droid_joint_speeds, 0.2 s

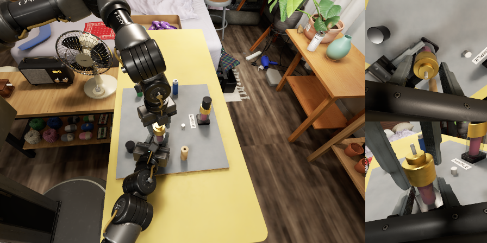R joints 43 15 -63 92 -22 -10 -134, 548 126 56, 33 91 -24, 94 -34 0, 43. L joints 105 14 -113 92 -71 14 99, 548 125 101, 0 0 -100, 93 36 1, 51. Torso joints 680. Base. Camera 552 -253 666, 12 57 -81, 99 -14 4

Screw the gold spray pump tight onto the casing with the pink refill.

[0.00, 0.00, 0.00, 0.00, 0.00, 0.00, 0.00, 0.70, -0.02, 0.00, 0.04, -0.01, -0.04, -0.02, 0.22, 0.90, 0.000, 0.000, 0.000, 0.00]
